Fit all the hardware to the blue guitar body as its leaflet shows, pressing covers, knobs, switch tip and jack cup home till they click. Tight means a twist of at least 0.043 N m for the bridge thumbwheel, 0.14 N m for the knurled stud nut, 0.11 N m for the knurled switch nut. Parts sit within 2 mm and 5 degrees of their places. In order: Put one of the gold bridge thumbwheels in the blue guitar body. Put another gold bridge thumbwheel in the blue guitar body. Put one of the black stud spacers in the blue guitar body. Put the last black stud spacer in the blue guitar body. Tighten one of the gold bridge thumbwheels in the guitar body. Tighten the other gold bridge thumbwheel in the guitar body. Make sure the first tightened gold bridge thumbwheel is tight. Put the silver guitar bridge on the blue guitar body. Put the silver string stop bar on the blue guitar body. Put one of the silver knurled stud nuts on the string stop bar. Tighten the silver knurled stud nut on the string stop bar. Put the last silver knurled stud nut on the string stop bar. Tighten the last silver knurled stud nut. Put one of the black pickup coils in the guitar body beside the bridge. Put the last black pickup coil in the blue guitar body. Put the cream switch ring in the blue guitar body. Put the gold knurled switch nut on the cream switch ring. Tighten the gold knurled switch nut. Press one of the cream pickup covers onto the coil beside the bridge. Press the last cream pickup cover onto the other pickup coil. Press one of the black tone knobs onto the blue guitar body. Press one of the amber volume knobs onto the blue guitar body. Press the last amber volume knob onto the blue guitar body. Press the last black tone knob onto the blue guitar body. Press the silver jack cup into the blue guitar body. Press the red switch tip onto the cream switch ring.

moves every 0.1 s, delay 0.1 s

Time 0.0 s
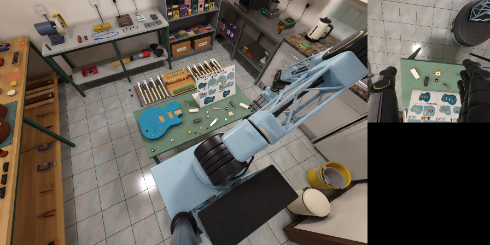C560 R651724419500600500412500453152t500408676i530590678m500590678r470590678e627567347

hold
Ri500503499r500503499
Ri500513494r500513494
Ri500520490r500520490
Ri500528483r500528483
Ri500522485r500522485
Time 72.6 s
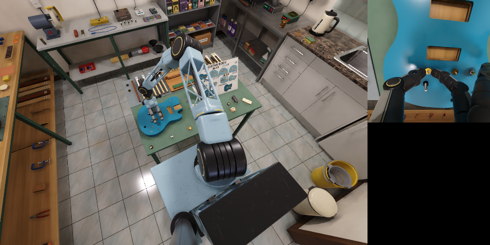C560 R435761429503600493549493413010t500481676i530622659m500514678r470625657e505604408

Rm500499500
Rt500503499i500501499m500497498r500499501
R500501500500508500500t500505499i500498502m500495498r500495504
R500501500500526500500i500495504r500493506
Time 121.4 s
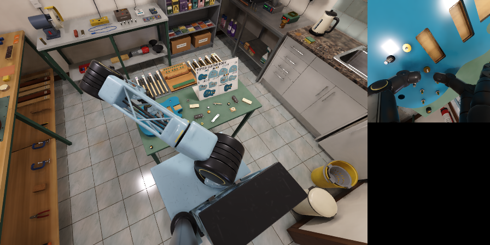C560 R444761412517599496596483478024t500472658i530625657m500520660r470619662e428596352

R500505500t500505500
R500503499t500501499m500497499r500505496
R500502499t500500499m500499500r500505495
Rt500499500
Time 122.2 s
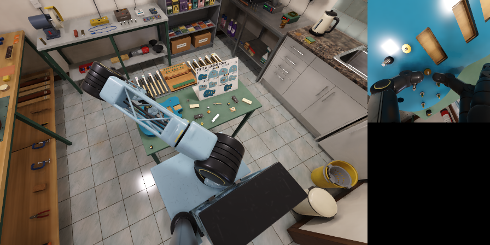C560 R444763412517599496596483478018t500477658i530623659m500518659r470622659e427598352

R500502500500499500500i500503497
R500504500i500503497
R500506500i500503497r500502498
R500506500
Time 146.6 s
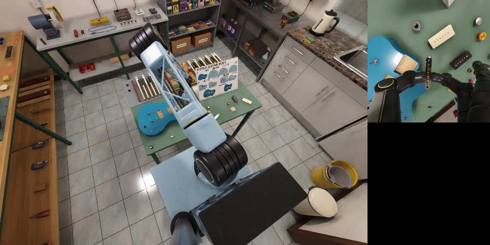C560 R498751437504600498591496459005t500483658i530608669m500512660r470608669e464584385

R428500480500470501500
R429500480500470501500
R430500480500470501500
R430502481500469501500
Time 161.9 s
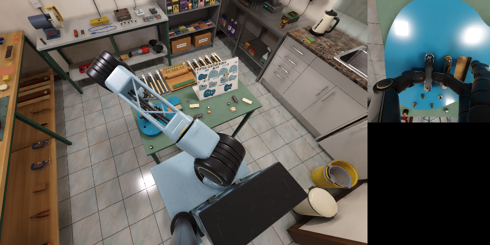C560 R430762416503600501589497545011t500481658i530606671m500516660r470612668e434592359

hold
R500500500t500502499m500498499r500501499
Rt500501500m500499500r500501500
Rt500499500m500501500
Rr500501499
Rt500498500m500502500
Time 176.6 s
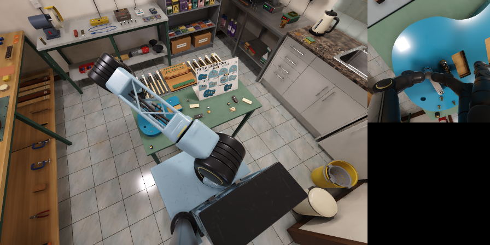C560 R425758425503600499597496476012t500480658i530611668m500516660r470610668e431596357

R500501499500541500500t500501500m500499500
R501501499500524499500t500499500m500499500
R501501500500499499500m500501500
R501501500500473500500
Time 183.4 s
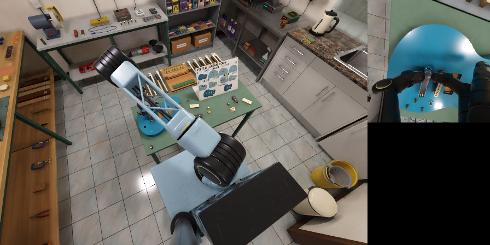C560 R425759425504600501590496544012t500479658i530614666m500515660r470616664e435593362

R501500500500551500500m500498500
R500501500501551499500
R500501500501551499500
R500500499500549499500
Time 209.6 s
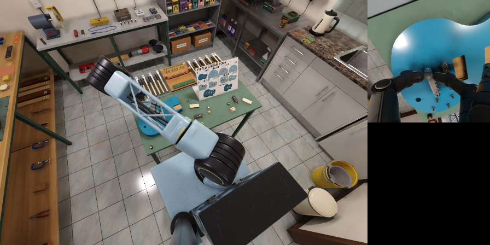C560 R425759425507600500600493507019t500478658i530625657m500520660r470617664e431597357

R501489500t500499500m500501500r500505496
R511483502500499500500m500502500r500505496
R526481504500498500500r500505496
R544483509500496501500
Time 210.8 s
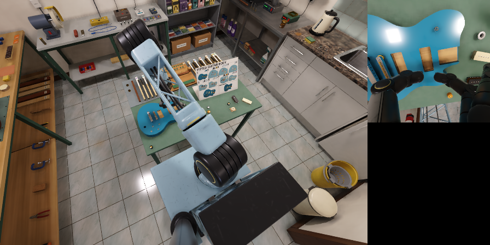C560 R479749435505600501596494526021t500477658i530625657m500522660r470622659e469576386

R569501513500493500500
R568503511500493500500
R567504512500493500500
R568506513500493501500
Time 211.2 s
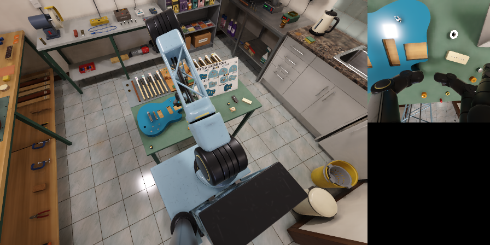C560 R506750440505600502593495537021t500477658i530625657m500522660r470622659e493575397

R568508513500493501500
R567512512499493501500
R566515511500493500500
R564519512500493500500
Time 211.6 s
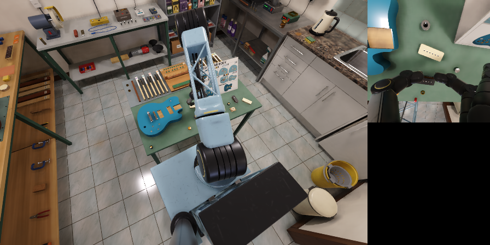C560 R533754445503600501588497547021t500477658i530625657m500522660r470622659e517579404

R561523511500494500500
R548529508500496501500
R531533505501497500500
R514529503501498500500
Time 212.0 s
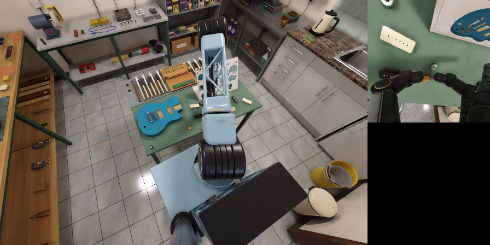C560 R555765449502600501585498553021t500477658i530625657m500522660r470622659e535590408

R503520501
R500510500
hold
hold
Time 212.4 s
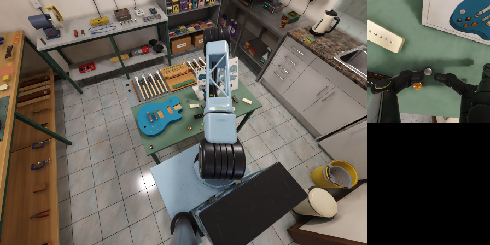C560 R558772450502600502584497555021t500477658i530625657m500522660r470622659e537596410

hold
R499501500
R499502501
R499504501
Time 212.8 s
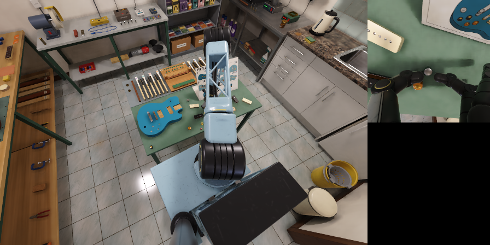C560 R558773450503600502584497554021t500477658i530625657m500522660r470622659e537596410

R500504501
R500503500
R500502501
R500503500
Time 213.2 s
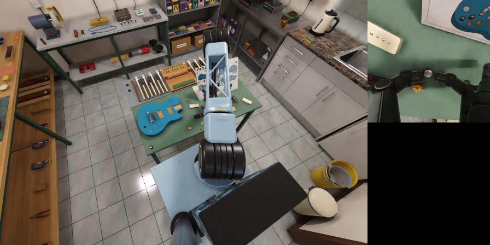C560 R558774450503600502584497554021t500477658i530625657m500522660r470622659e537597410

R500503500
R500502500
hold
Rt500501500m500499500r500503497
Rt500505500m500496500
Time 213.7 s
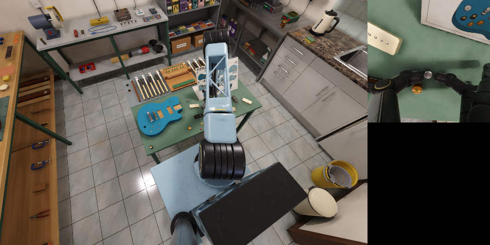C560 R558775450503600502584497554021t500477658i530625657m500522660r470622659e537598410

Rm500495500
Rt500505500m500495500r500503497
Rt500504500m500495500
Rt500500499i500499501m500498499r500503498
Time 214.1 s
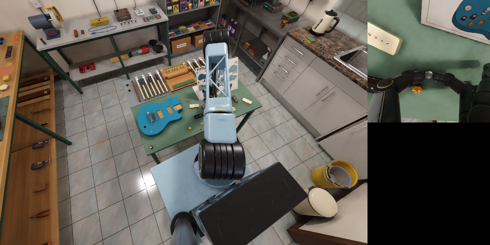C560 R558775450503600502584497554014t500481659i530625657m500518661r470621660e537598410

Ri500496504r500501499
Ri500494505r500499500
Rr500497503
Rt500501499m500498499r500495504
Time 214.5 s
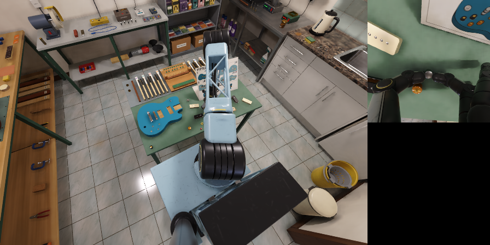C560 R558775450503600502584497554014t500480658i530619662m500517660r470621660e537598410

Ri500497502r500495504
Ri500497502r500497502
R499495500r500498501
R499487500t500501500
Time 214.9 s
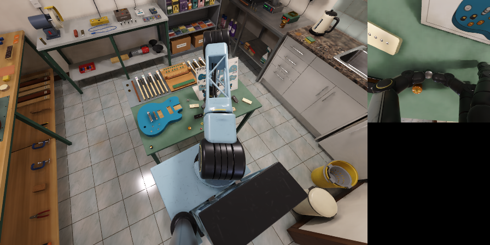C560 R557774450503600502584497554013t500480658i530616664m500517660r470616664e537598410

R500473500
R500460499
R491452496500490500500
R480451493500477500500
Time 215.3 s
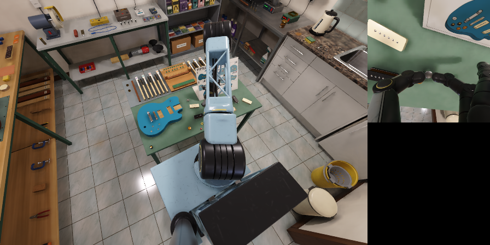C560 R556760450502600503581496558013t500480658i530616664m500517660r470615664e536584407

R469461489499463500500
R462474486499455500500
R458485485499450500500
R457490485499449500500
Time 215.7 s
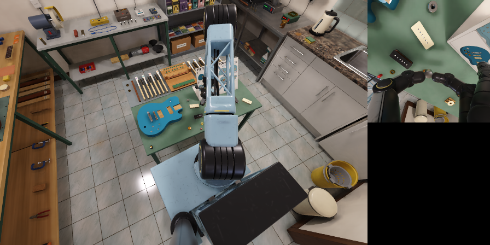C560 R542748445501600504535496594013t500480658i530616664m500517660r470616664e534570401

R457493485499450500500
R457495485499450500500
R458496486500450500500
R459497485500450500500
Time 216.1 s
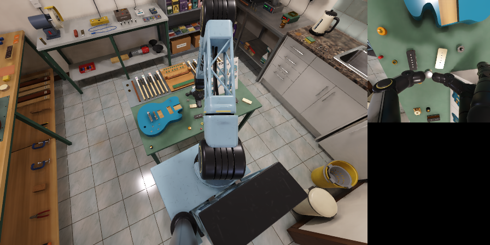C560 R525745439499600503463497593013t500480658i530616664m500517660r470616664e530566399

R458499485500451500500
R457500485499451500500
R458500486499451500500
R458500485499450500500
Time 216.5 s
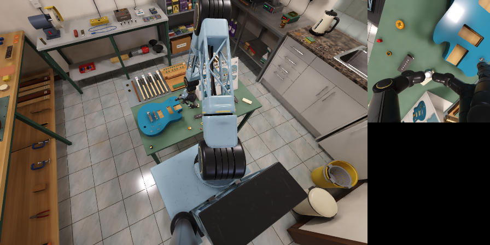C560 R508745432497600501412497546013t500480658i530616664m500517660r470616664e525566399

R457500485500450501500
R458500485500450501500
R459500485500451500500
R458500485500451500500
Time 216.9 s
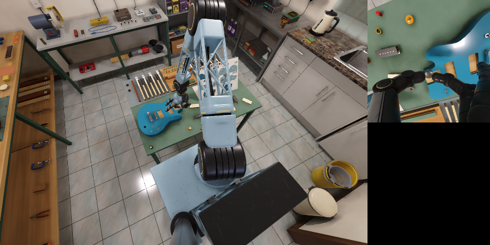C560 R490745426497600499403497476013t500480658i530616664m500517660r470616664e519567399

R457500485500451500500
R457500486500451500500
R458500486499451500500
R457500485499450500500
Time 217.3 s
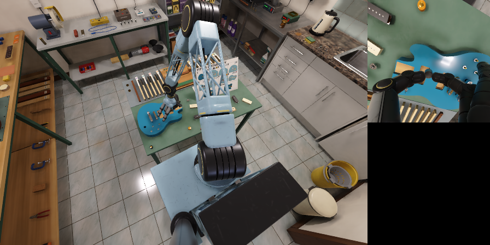C560 R473745420498600497442497419013t500480658i530616664m500517660r470616664e515570400

R458500485500450501500
R457500485500451501500
R457502485500451501500
R457504486500450500500
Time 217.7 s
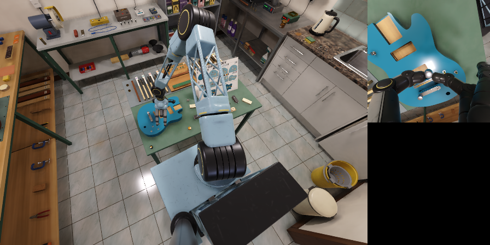C560 R456745414500600496509496401013t500480658i530616664m500517660r470616664e512576402

R458507485500450500500
R458509485500451501500
R462514487500456501500
R469518489500464501500
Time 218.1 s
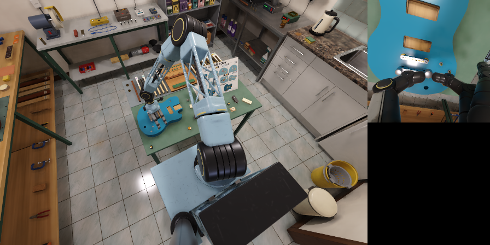C560 R439749408503600497571496429013t500480658i530616664m500517660r470616664e505586404

R480519493501477500500
R491517496501490500500
R498511499
R501504500500500501500
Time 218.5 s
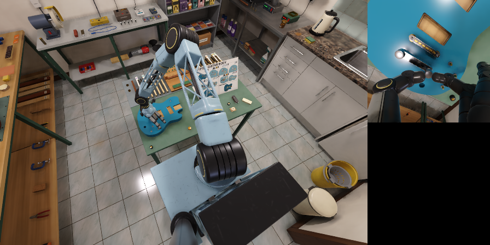C560 R434756406503600498584496446013t500480658i530616664m500517660r470616664e499593405

hold
hold
hold
hold
R501501499
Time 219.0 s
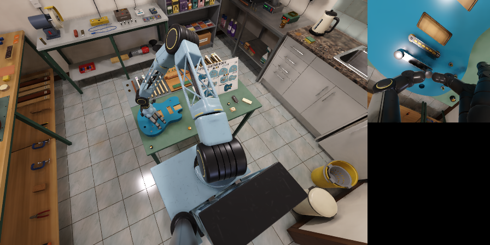C560 R434756406503600498584497446013t500480658i530616664m500517660r470616664e499592405

R501502499
hold
R500502500
hold
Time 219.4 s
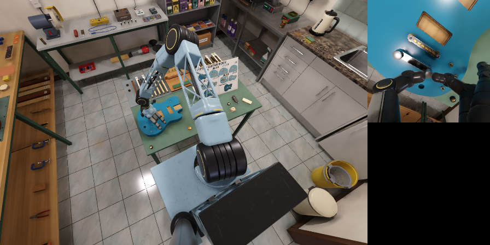C560 R434757406503600498584497446013t500480658i530616664m500517660r470616664e499593405

R500502500
hold
R500501500
R501501500
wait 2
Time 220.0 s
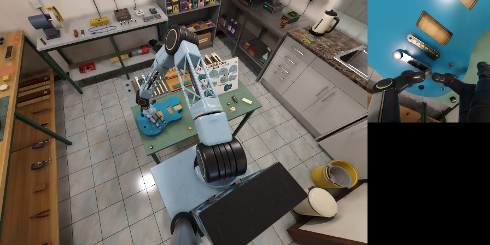C560 R434758406503600498584497446013t500480658i530615664m500517660r470615664e499593405

R500501500t500502499i500499501m500497499r500499501
Ri500496503m500496499r500496503
R500500500t500503499i500493505r500494504
R500499500i500492505r500492505
R500499500i500493505r500493505
R500499500i500494503m500495498r500494504
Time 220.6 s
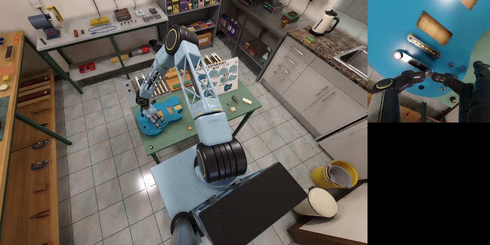C560 R434757406503600498584497446013t500480658i530608670m500517660r470608669e499593405

hold
hold
Ri500499501r500498501
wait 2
R500500500500518500500
R500502499500537500500i500501499m500496498r500501500
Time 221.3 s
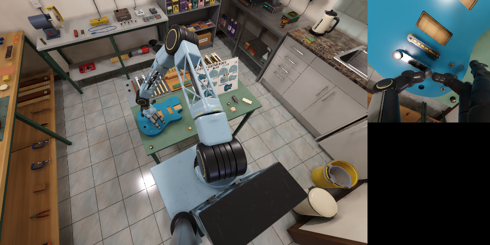C560 R434757406503600498583497445013t500480658i530603672m500517660r470603672e498593404

R500502499500547499500i500502498r500502499e488494495
R500502499500549499500i500504498r500503498
R501502500500550500500i500504498r500503498
R501502500500550500500t500502499i500503498r500503498
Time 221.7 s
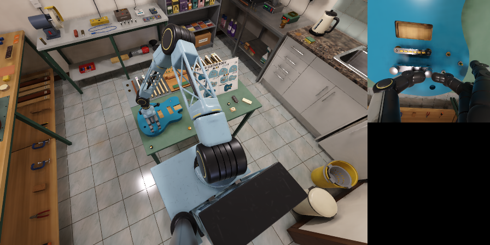C560 R434758406501600497531496405012t500481658i530606670m500516660r470606671e493589402

R501501499500549500500i500502499m500497499r500503498
R501501499500550500500
R501501499500552500500
R501501499500553500500
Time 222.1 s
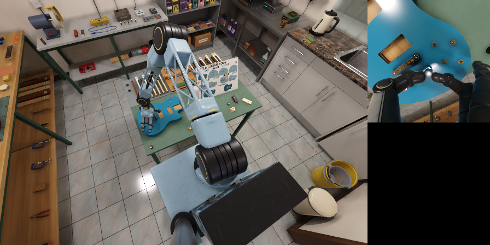C560 R434758406498600497462497408012t500481657i530609669m500516660r470609669e484584397

R500501499499555500500i500501499r500501499
R500501499499558500500
R500501499500560500500
R500501499500561499500t500502500
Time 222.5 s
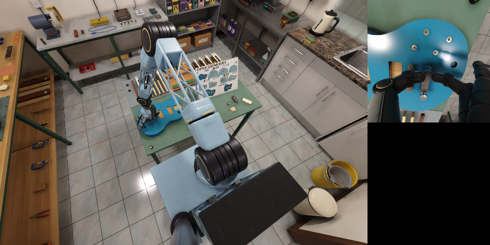C560 R433758406496600498407496463012t500481657i530610668m500516660r470610668e473580390

R500501499500562499500
R500501499500562500500
R500501499500562500500
R499501499500561500500
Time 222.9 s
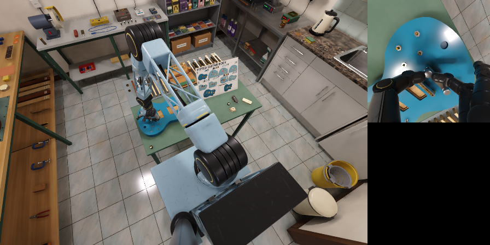C560 R434758407497600501413497548012t500481658i530610668m500516660r470610668e462578382

R499501499500561500500
R499501500501562500500
R499501500501562499500
R499501500500562499500
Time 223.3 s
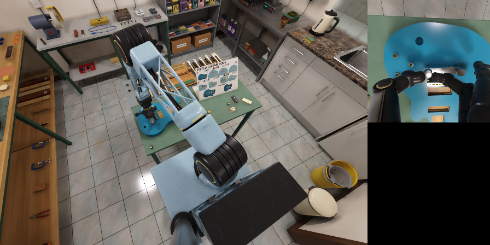C560 R434758407499600503482497598012t500480658i530610668m500516660r470610668e453579374

R499501500500561500500
R500501500501561500500
R500501500501562500500
R500502500500562500500m500497498
